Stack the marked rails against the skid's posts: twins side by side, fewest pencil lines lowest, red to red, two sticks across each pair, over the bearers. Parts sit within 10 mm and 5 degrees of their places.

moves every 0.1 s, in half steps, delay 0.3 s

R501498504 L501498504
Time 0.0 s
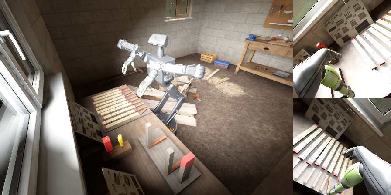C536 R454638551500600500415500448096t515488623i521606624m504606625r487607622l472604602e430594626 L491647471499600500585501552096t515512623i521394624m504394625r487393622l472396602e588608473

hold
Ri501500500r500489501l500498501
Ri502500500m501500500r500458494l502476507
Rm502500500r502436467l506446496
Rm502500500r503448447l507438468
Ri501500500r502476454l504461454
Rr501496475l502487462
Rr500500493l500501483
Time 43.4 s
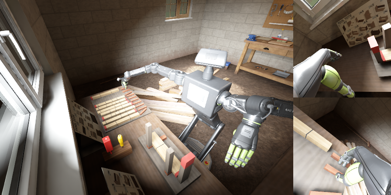C536 R427704586500600499447501585023t515528624i524565625m507566625r490540566l479539560e515638565 L586633332500600500563500578096t515512623i521394624m504394625r487393622l472396602e675607356

hold
R491512499
R483526496498502501500
R485532495
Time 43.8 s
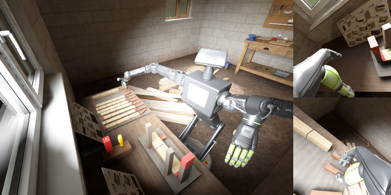C536 R427704585500600499447501585023t515528624i524565625m507566625r490540566l479539560e515638565 L586633332500600500563500578096t515512623i521394624m504394625r487393622l472396602e675607356

R490530497
R497526497
R502520499
R502514499
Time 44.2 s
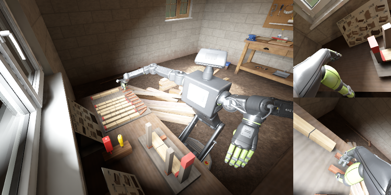C536 R424710585500600498448501585023t515528624i524565625m507566625r490540566l479539560e511638562 L586633332500600500563500578096t515512623i521394624m504394625r487393622l472396602e675607356

R502510499
R502504499
hold
hold
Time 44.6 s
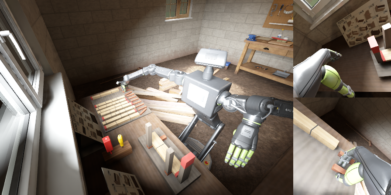C536 R424715585500600498448501585023t515528624i524565625m507566625r490540566l479539560e509639559 L586633332500600500563500578096t515512623i521394624m504394625r487393622l472396602e675607356

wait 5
Rt500505500i500496500m500495500
R502498499
Ri500496500m500494500
Rt500504500i500495500m500495500
Rt500500499i500499500m500499500
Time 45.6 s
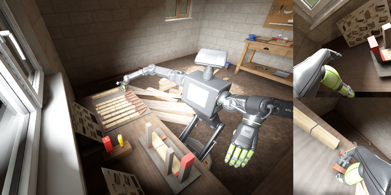C536 R424716585500600498448501586019t515530624i524564625m507564626r490540566l479539560e509640559 L586633332500600500563500578096t515512623i521394624m504394625r487393622l472396602e675607356

Rt500506498i499498499m500497498r500500499l500500499
Rt501512496i499496498m499495497r500500497l500500497
R500492500t502516495i499494497m499493496l501500497
R500466500i499494498r500500497
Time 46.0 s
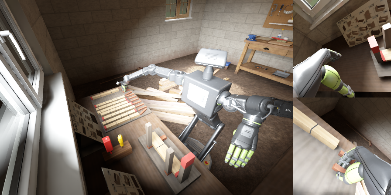C536 R424716585500600498448501586014t515531624i524561625m507560626r490540566l479539560e509640559 L586633332500600500563500578096t515512623i521394624m504394625r487393622l472396602e675607356

R503436497t501514496r500500497l501501498
R506428489500496500500r500500497l500500498
R510436477500488500500t501513496r500500497l500500498
R519458454500474500500i499493498r500500497l500500498
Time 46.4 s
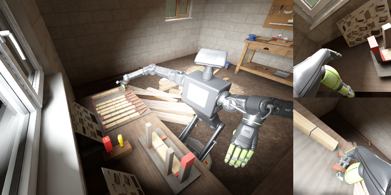C536 R423711585500600498448501585011t515534624i523561625m506560625r490540563l479539557e510639560 L586633332500600500563500578096t515512623i521394624m504394625r487393622l472396602e675607356

R528476432500464500500
R532484411500454500500r500501497l500501498
R537486400500446500500
R541486394499444498500e543508524
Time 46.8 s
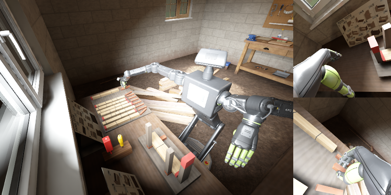C536 R427699576500600499434501575011t515534624i523561625m506560625r490540559l479540554e519638568 L586633332500600500563500578096t515512623i521394624m504394625r487393622l472396602e675607356

R541486394497442499500r499501499l500501498e538514520
R540488393497442499500
R540488393499442498500
R539488393499444498500t500513496r500501499
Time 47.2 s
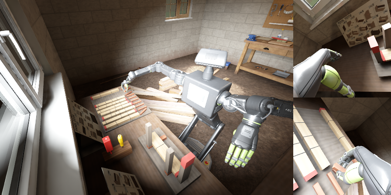C536 R435697557500600500412500547011t515534624i523561625m506560625r490541557l479541552e527638573 L586633332500600500563500578096t515512623i521394624m504394625r487393622l472396602e675607356

R539488395497444499500
R541488394497442499500
R546488395498442501500
R545488393498444501500e489502494
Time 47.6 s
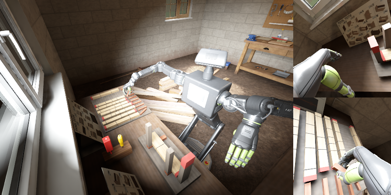C536 R444694531500600500400500501011t515534624i523560625m506560625r490542556l478541551e531639576 L586633332500600500563500578096t515512623i521394624m504394625r487393622l472396602e675607356

R546488395499444498500e479504489
R549488392499444498500
R551492393499444498500
R554492394500444500500
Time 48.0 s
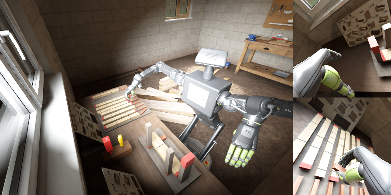C536 R454691508500600500409500459011t515534624i523560625m506560625r490542556l478541551e529639574 L586633332500600500563500578096t515512623i521394624m504394625r487393622l472396602e675607356

R558492393498442501500
R563494390497442499500
R566496392499446498500
R568496391500450500500
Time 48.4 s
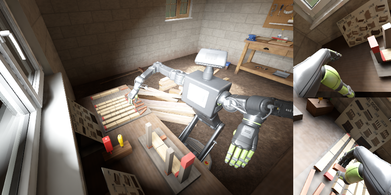C536 R465690488500600500430500428011t515534624i523560625m506560625r490542556l478541551e523638571 L586633332500600500563500578096t515512623i521394624m504394625r487393622l472396602e675607356

R568496393500452500500
R571498394500456500500e439486429
R573498393498460501500e439482418
R575496394498464501500e441486407
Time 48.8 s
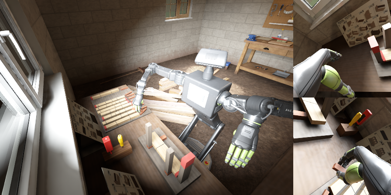C536 R479689464500600501464500407011t515534624i523560625m506560625r490542556l478541551e511636561 L586633332500600500563500578096t515512623i521394624m504394625r487393622l472396602e675607356

R576498396499466498500e446488397
R576498396499470498500
R576498396498472501500
R577498398498474501500
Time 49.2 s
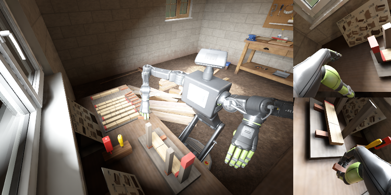C536 R497689438500600501496501400011t515534624i523560625m506560625r490542556l478541551e494632537 L586633332500600500563500578096t515512623i521394624m504394625r487393622l472396602e675607356

R577498398498476501500e480492375
R579498397498478501500e490492373
R577498400500478500500e502498371
R578498402500476500500e514502373
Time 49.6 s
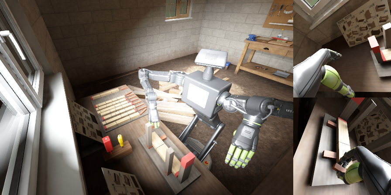C536 R512690418500600501514501401011t515534624i523560625m506560625r490542556l478541551e488632518 L586633331500600500563500578096t515512623i521394624m504394625r487393622l472396602e675607356

R577498400498476501500e524502377
R579498399498478501500
R577496400497478499500
R571498406497478499500
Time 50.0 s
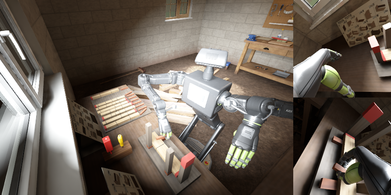C536 R531690393499600501533501406011t515534624i523560625m506560625r490542556l478541551e490631483 L586633331500600500563500578096t515512623i521394624m504394625r487393622l472396602e675607356

R564498416498480501500e554512407
R549498438498486501500
R531498463498492501500
R513498484
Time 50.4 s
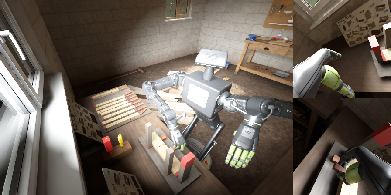C536 R546690374500600501547501412011t515534624i523560625m506560625r490542556l478541551e498633465 L586633331500600500563500578096t515512623i521394624m504394625r487393622l472396602e675607356

Rm500494498r500501500
hold
hold
hold
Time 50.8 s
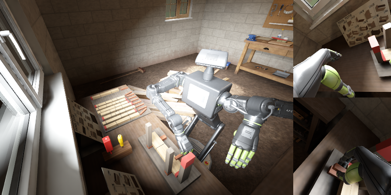C536 R552690366499600501551501414011t515534624i523560625m506560625r490542556l478541551e505635454 L586633331500600500563500578096t515512623i521394624m504394625r487393622l472396602e675607357

hold
R500498504
R500498506
hold
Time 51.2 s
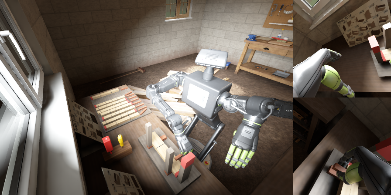C536 R552690366499600500551501414011t514534624i523560625m506560625r490543556l478541551e505635454 L586633331500600500563500578096t515512623i521394624m504394625r487393622l472396602e675607356

R500498504
hold
hold
R488500490500498500500
R474504478497498499500
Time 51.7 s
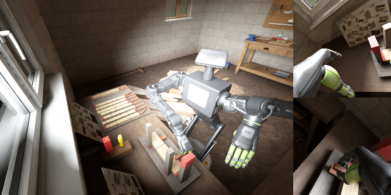C536 R551690367499600500551501414011t514534624i523560625m506560625r490543556l478541551e505635454 L586633331500600500563500578096t515512623i521394624m504394625r487393622l472396602e675607356

R468508472497498499500
R470514473
R478516481
R488516492
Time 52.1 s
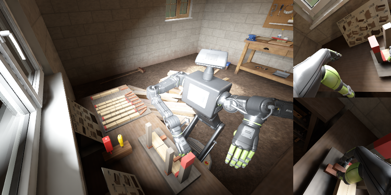C536 R548691363500600500552500415011t514534624i523560625m506560625r490543556l478541551e505637454 L586633331500600500563500578096t515512623i521394624m504394625r487393622l472396602e675607356

R497514499
R501514502498500501500
R501508502
hold
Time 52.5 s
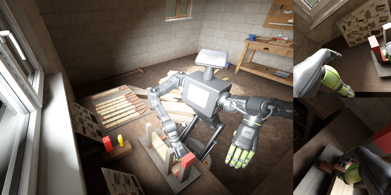C536 R544695359500600500552500415011t514534624i523560625m506560625r490543556l478541551e508642451 L586633331500600500563500578096t515512623i521394624m504394625r487393622l472396602e675607356

hold
Rt501510497i500495498m500495498
R499500503t500503499i500498499m500498499
Rt500499500i500501500m500501500
Rt500497500i499504500m500503500
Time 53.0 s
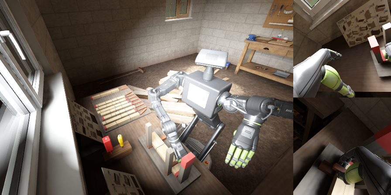C536 R544696359500600499552499415011t514534624i523560625m506560625r490543556l478541551e508642451 L586633332500600500563500578096t515512623i521394624m504394625r487393622l472396602e675607356

Rt500497500m500504500
Ri500503500
R501492504t500498500m500503500r500499502l500499502
R501474504r500497504l500499503e500480500
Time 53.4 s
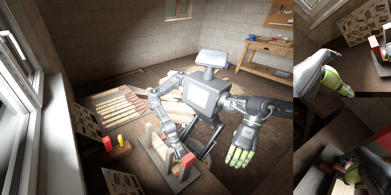C536 R544696359500600499553499415016t514531624i523562625m506562625r490543556l478541551e508642451 L586633331500600500563500578096t515512623i521394624m504394625r487393622l472396602e674607356

R503454507t500498500i501501500r500498506l501498506
R509452524r500499503l500500504
R513462546r500500502l500500502
R501478575500498500500r500500502l500500502
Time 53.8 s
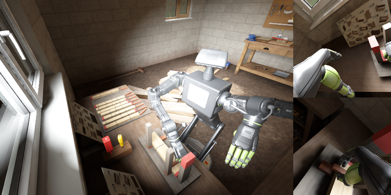C536 R544693359500600499552499415021t514529624i523564625m507565625r490541559l478540553e507641451 L586633331500600500563500578096t515512623i521394624m504394625r487393622l472396602e675607356

R482492599500494500500e448486578
R464502612500492500500r500500502
R452506617502490499500r500500502l500500502
R448510616501490497500r500500502
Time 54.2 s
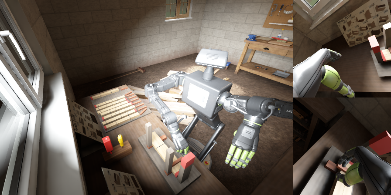C536 R544687371499600499553499415022t514528624i524565625m507566625r490540563l478540557e502635458 L586633331500600500563500578096t515512623i521394624m504394625r487393622l472396602e675607356

R448512616502490499500r500500502e465510612
R448510616502490499500l501499501e476508616
R447510614502490499500e486510615
R448512616502490499500
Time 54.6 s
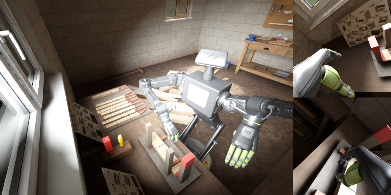C536 R534688395500600498559499419023t514528624i524565625m507566625r490540565l478540559e491636481 L586633332500600500563500578096t515512623i521394624m504394625r487393622l472396602e675607356

R447510614502490499500
R445510615502490499500
R445510615502490499500
R447510614500490500500e531498610
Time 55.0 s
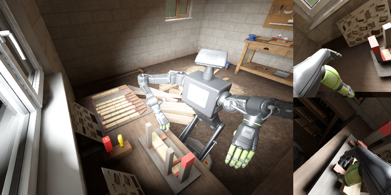C536 R521691422500600499565499424023t514528624i524565625m507566625r490540566l479539560e487639513 L586633332500600500563500578096t515512623i521394624m504394625r487393622l472396602e675607356

R447510614500490500500
R448510616502490499500
R447510614502490499500
R446510612502490499500
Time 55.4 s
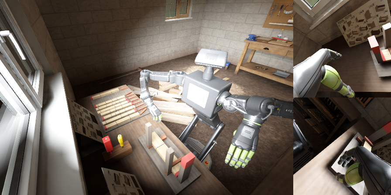C536 R511693444499600498570499428023t514528624i524565625m507566625r490540566l479539560e492640531 L586633332500600500563500578096t515512623i521394624m504394625r487393622l472396602e675607356

R446510612502490499500
R447510614500490500500 L501498502
R446512612500490500500
R450518605503490501500
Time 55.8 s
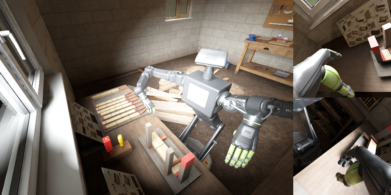C536 R499695468500600499575499434023t514528624i524565625m507566625r490540566l479539560e502640550 L586633332500600500563500578096t515512623i521394624m504394625r487393622l472396602e675607356

R458524591503490501500
R473528559
R487528528502496499500
R497518508
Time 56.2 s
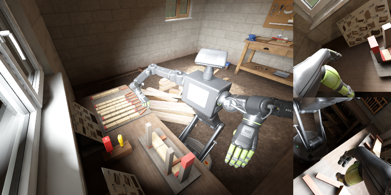C536 R487700494500600498580499440023t514528624i524565625m507566625r490540566l479539560e511639562 L586633332500600500563500578096t515512623i521394624m504394625r487393622l472396602e675607356

hold
hold
hold
hold
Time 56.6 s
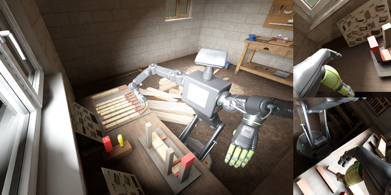C536 R485704497500600499581499441023t514528624i524565625m507566625r490540566l479539560e511639562 L586633332500600500563500578096t515512623i521394624m504394625r487393622l472396602e675607356

hold
R501500497
hold
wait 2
R505512502498498501500
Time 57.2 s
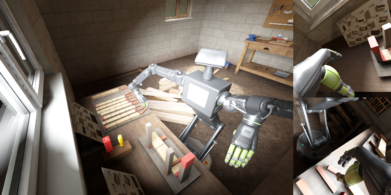C536 R485704497500600499581499441023t514528624i524565625m507566625r490540566l479539560e511639562 L586633332500600500563500578096t515512623i521394624m504394625r487393622l472396602e675607356

R508528503
R508534503
R503530503500498500500
R503526501
R502522499
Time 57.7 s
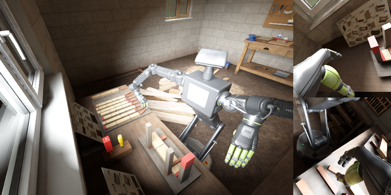C536 R486707497500600498582499442023t514528624i524565625m507566625r490540566l479539560e511639562 L586633332500600500563500578096t515512623i521394624m504394625r487393622l472396602e675607356

R500518500
R500512500
hold
hold
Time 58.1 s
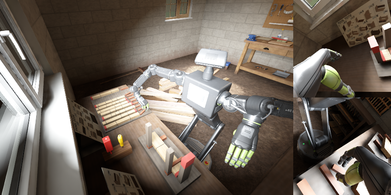C536 R486713497500600498582499443023t514528624i524565625m507566625r490540566l479539560e510641561 L586633332500600500563500578096t515512623i521394624m504394625r487393622l472396602e675607356

hold
R501500502t501504500i500492500m500495500
hold
Ri500497500
Rt500500501i499499500m500495500
